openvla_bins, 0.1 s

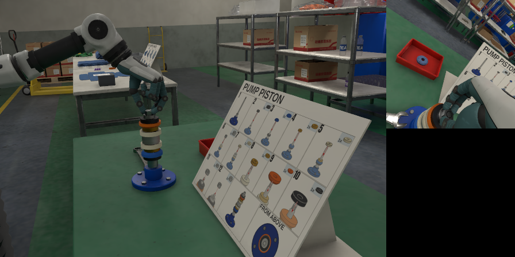R -113 -50 904, 2 96 28, 99 -5 10, 10, tips 18 34 123, 24 58 124, 6 60 124, -10 41 59, -21 40 53. Base. Camera 1209, -4 -96 -29

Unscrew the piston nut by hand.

128 128 128 127 95 118 0 127 126 129 128 129 128 128 129 128 128 129 127 128 128 128 128 128 128
